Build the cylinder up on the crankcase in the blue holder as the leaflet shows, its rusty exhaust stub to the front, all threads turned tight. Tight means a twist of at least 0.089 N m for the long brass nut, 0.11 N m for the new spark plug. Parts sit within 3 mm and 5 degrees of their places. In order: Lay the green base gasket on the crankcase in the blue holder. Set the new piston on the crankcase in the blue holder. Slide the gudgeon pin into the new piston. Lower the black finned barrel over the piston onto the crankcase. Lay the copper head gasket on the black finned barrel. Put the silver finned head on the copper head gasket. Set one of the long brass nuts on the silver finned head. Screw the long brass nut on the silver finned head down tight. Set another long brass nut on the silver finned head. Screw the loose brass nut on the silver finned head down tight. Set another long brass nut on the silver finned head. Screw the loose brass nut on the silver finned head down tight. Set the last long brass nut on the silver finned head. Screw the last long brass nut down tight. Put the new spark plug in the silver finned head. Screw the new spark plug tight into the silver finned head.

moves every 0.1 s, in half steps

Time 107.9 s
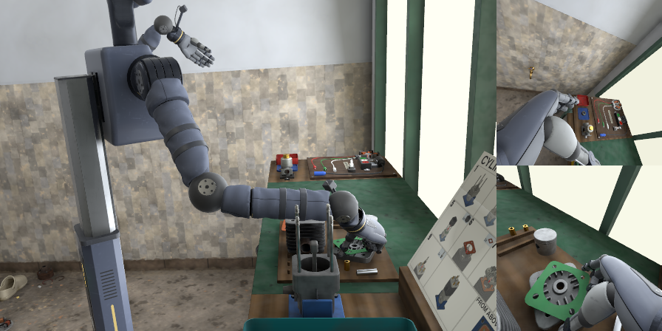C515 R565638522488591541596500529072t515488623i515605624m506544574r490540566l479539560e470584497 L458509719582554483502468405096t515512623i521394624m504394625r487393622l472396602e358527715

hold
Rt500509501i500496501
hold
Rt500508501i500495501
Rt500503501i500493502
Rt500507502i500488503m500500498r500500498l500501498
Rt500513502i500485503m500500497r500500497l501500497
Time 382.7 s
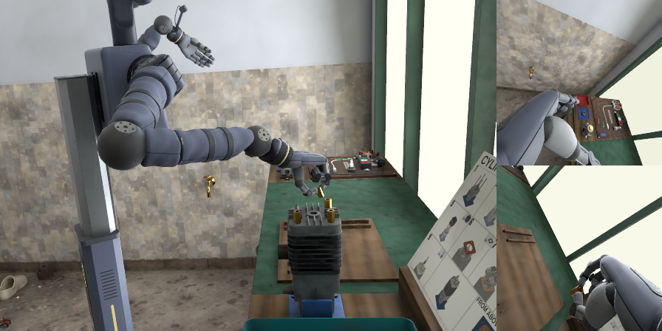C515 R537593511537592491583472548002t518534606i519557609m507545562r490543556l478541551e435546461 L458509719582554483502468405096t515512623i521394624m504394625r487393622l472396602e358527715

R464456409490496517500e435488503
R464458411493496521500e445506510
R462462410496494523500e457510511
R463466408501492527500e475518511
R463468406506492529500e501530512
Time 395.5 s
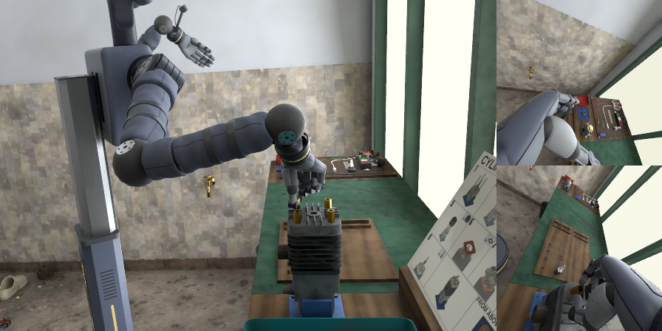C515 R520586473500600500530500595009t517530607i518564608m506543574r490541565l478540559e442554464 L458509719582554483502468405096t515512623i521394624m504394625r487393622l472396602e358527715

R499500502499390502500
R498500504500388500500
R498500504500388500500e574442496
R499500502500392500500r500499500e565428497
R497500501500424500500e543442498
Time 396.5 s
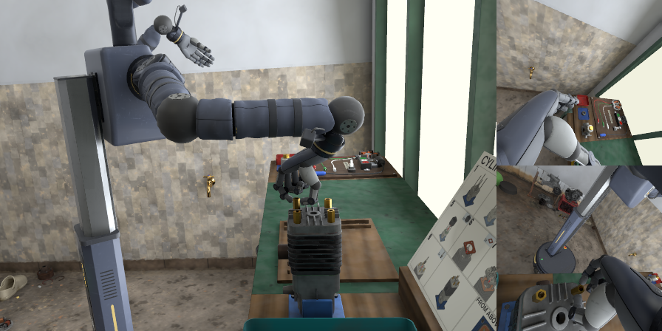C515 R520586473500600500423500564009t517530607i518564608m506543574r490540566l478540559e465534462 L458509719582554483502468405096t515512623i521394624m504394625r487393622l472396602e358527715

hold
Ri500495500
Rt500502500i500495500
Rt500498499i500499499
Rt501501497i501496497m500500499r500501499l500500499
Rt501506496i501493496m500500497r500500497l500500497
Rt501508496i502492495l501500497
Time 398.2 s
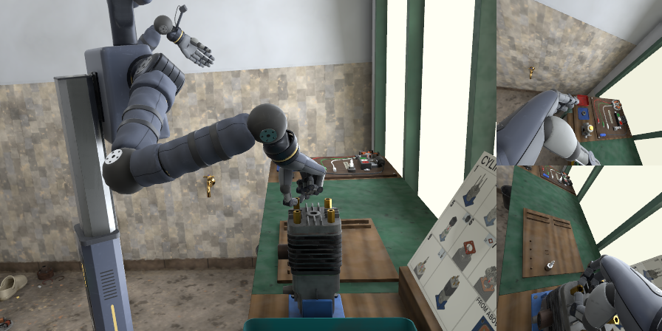C515 R520586472499600500576500565001t518534606i519558608m506543564r491541557l478541552e431561468 L458509719582554483502468405096t515512623i521394624m504394625r487393622l472396602e358527715

R496500500498612499500
R497500501500610500500
R497502503500610500500m500501500r500502499e486534526
R498502504500612500500
R498500504499608502500
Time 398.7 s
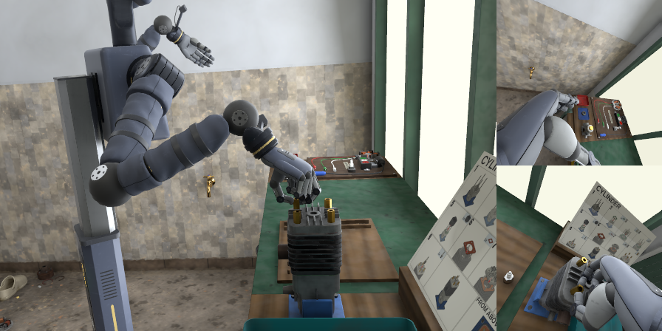C515 R519586471500600501594500467002t517534606i519558608m506545563r490543556l478542551e423570476 L457509719582554483502468405096t515512623i521394624m504394625r487393622l472396602e358527715

R500500504499604502500e555514501
R502500505497594501500
R502500505497576501500e563504496
R503500503499564502500
R503500503501560503500e554468472
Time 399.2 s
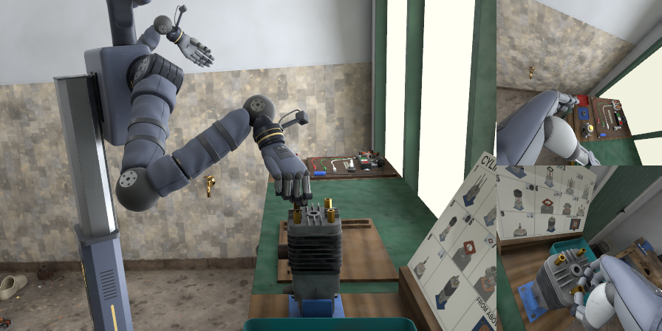C515 R518586472501600500541500409002t517534606i519558608m506545563r490543556l478542551e437574477 L457509719582554483502468405096t515512623i521394624m504394625r487393622l472396602e358527715

R504500502501556503500e543394425
R504500502498552504500e545348411
R504500502498552504500e557350433 Le504504502
R504500502501552503500e561378462
R505500502501542503500e550416481
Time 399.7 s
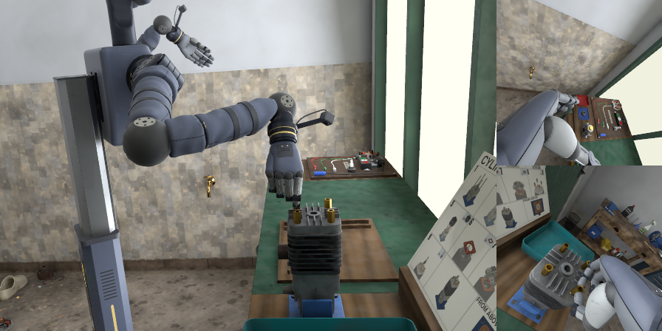C515 R518586472501600500492500400002t517534606i519558608m506545563r490543556l478542551e449542460 L457509719582554483502468405096t515512623i521394624m504394625r487393622l472396602e358527715

hold
hold
hold
Rt502504498i501495497
R504500500499490502500t500501500i500499500
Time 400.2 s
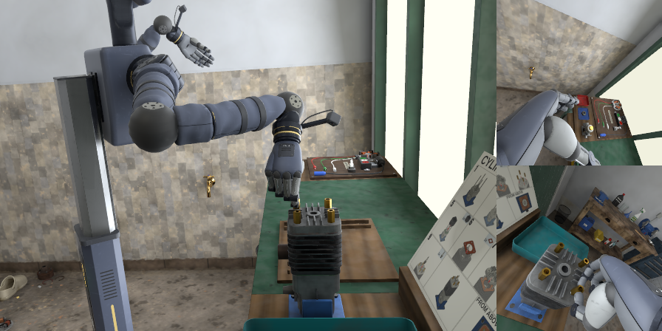C515 R518586473501600500484500401003t517534606i519558608m506545563r490543556l478542551e452538459 L457509719582554483502468405096t515512623i521394624m504394625r487393622l472396602e358527715

R504500500499450502500t500498500i500501500e457530502
R505500498501410503500t500497500i500503500e414564511
R501500498501396503500t500496500i500504500e394572520
R499500497498396499500t500496500i500503500e397558528
R499500497498394499500t500499500i499503499m500499503r500498502l500499502
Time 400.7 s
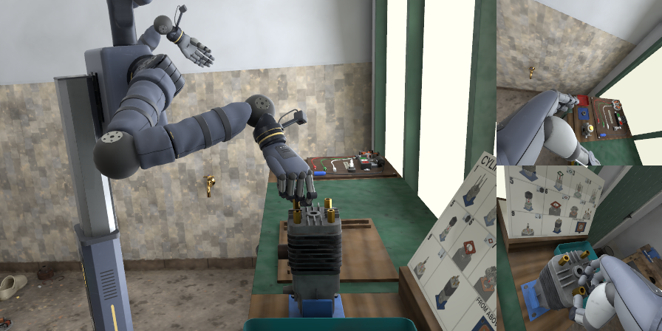C515 R519586472500600501562500421010t516529606i518563608m506545563r490543556l478542551e431551463 L457509719582554483502468405096t515512623i521394624m504394625r487393622l472396602e358527715

R499500497500392500500t501500500m500500506r500499504 L502500501
R501502498500396500500m500500506r500497504l501498506
R503502497500402500500m500500506r500499506l500499503
R504500500500406500500m500499505r500500504l501498503e484482497 L500500500
R503500499501410498500m500499504r500500504l501499503e506522507
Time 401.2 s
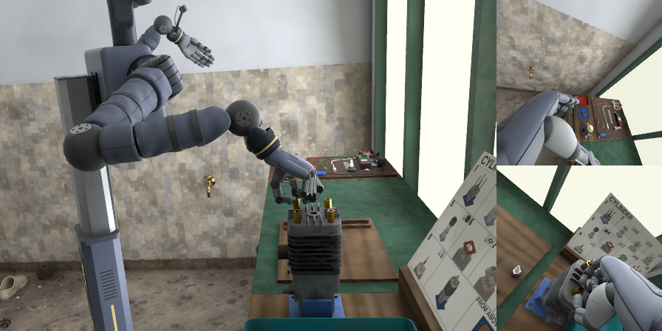C515 R520586472499600499600501502009t517530606i518564607m506544572r490541563l478539556e417546464 L458509719582554483502468405096t515512623i521394624m504394625r487393622l472396602e358527715

R503500499501414498500m500500502e530558516
R504500502500408500500m500500501r500500502e560572518
R503500503500398500500m500500501l500500501e584562514
R503500503500392500500r500500501l500500501e589520497
R501500503499390502500
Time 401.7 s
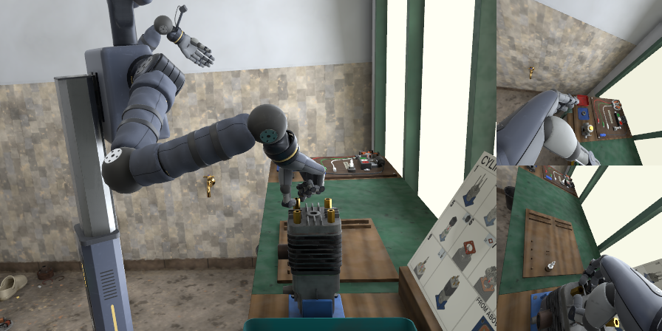C515 R520586472500600500567500574009t517530606i518565607m506543574r490540566l479539559e433560467 L458509719582554483502468405096t515512623i521394624m504394625r487393622l472396602e358527715

R501500503499388502500e586446471
R499500502500388500500
R499500502500388500500e584438483
R501500503500390500500
R499500502500390500500
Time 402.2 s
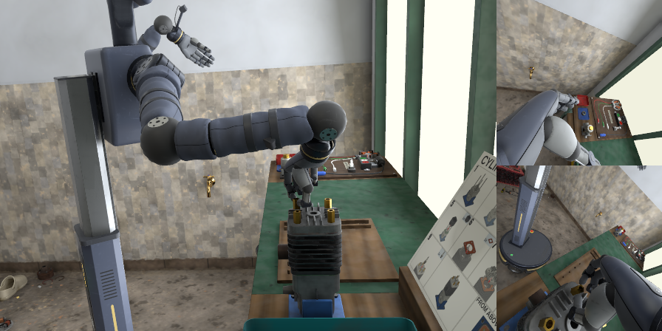C515 R520586473500600500459500591009t517530606i518565607m506543574r490540566l479539559e456545462 L458509719582554483502468405096t515512623i521394624m504394625r487393622l472396602e358527715

R497498501500390500500e564432499
R497498501500422500500e541438497
R499500502500468500500
R499500502500494500500
hold
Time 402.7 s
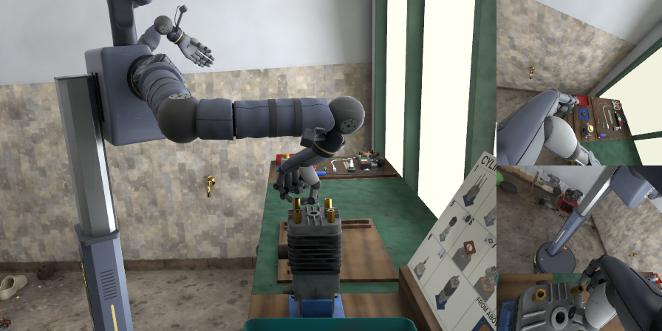C515 R520586474500600500423500564009t517530606i518565607m506543574r490540566l479539559e465534462 L458509719582554483502468405096t515512623i521394624m504394625r487393622l472396602e358527715

Rt500501500i500499500
Rt500505500i500495500
hold
R500500500i500495500
Ri500495500
Rt500498500i500499500
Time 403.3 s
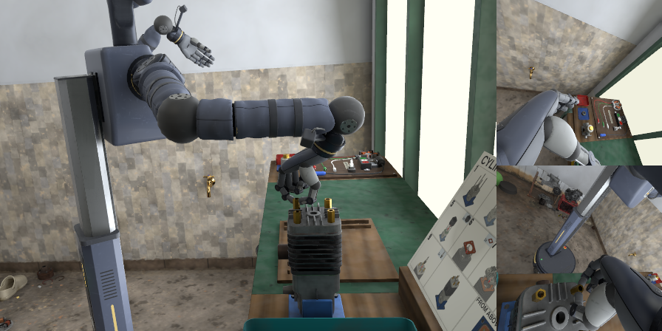C515 R520586474500600500423500564003t517533606i518559608m506543574r490540566l479539559e465534462 L458509719582554483502468405096t515512623i521394624m504394625r487393622l472396602e358527715

Rt501501498i501496497m500500498r500500498l500500499
Rt501505497i501493496m500500497r500500497l501500497
R500500500500502500500t501507496i502492495m500500497
R501500498500534500500t501507497i502491496m500500497r500500497l501501497
R502500496500578500500t501508497i502491496m500500497r500500497
R502500496500604500500m500500497r500500497l500500498e434544494
R500500496500610500500m500500497r500500497l500500498
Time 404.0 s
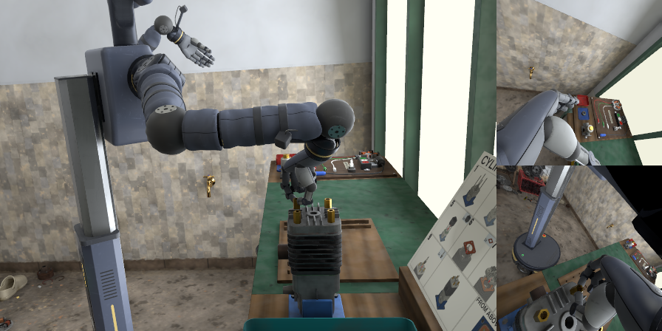C515 R520586473500600500462500592002t518534606i519558608m506544568r490540561l479540555e457541461 L458509719582554483502468405096t515512623i521394624m504394625r487393622l472396602e358527715

R500500496500612500500m500500497l500500498
R499502497498612499500i501491495m500500497r500501497l500501498e411568517
R499502497498612499500e413572526
R496502498500612500500m500501498l500501498e421578539
R496502498500612500500m500501498r499501499
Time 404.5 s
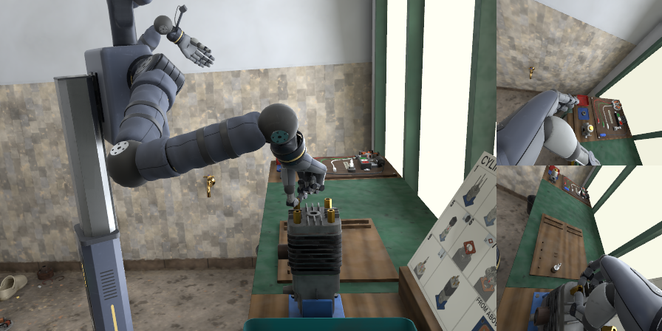C515 R520586472499600500561500579002t517534606i519558608m506544564r491541557l479541552e435558466 L458509719582554483502468405096t515512623i521394624m504394625r487393622l472396602e358527715

R498502499498610499500
R497502501498610499500
R497502503498612499500r500501499l500501500e459534532
R497502503498612499500
R498502504500610500500
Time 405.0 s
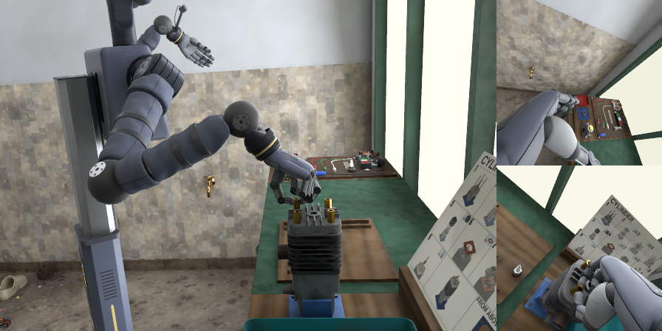C515 R519586471500600500599500487002t517534606i519558608m506545563r490542556l478542551e422568475 L457509719582554483502468405096t515512623i521394624m504394625r487393622l472396602e358527715

R500502504500608500500
R500500504497606501500e555520505
R502500505497594501500e563508496
R502500505497574501500
R503500503499562502500
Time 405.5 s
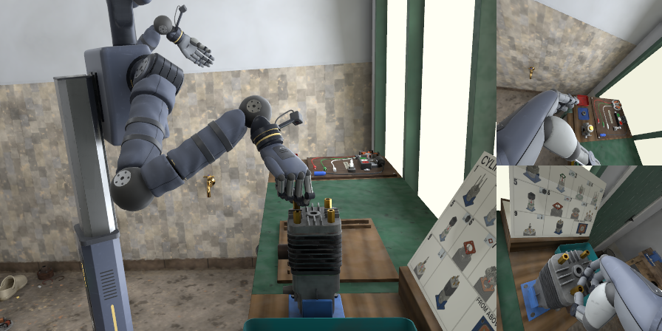C515 R519586472501600500552500415002t517534606i519558608m506545563r490542556l478542551e434573476 L457509719582554483502468405096t515512623i521394624m504394625r487393622l472396602e358527715

R503500503499558502500e554476478
R504500502499556502500e541400429
R504500502499554502500e541350409
R504500502499552502500e554350430
R504500502501552503500e560374459 Le504506502
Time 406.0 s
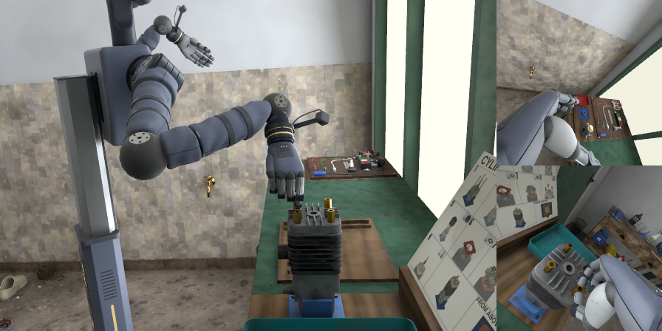C515 R518586472501600500502500400002t517534606i519558608m506545563r490542556l478542551e446549462 L457509719582554483502468405096t515512623i521394624m504394625r487393622l472396602e358527715

R505500502501542503500e551412479
R505500502499522502500
hold
hold
hold
